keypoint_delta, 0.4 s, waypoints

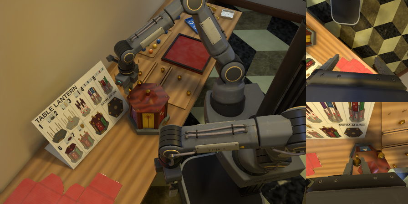R -108 951 810, 0 100 0, 50 0 87, 23. L 50 864 368, 0 100 0, 20 0 -98, 110. Base. Camera 1987, 0 79 61, 100 0 0

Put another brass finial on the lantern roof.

R500512500511500520489500481 L500500500 B500500500
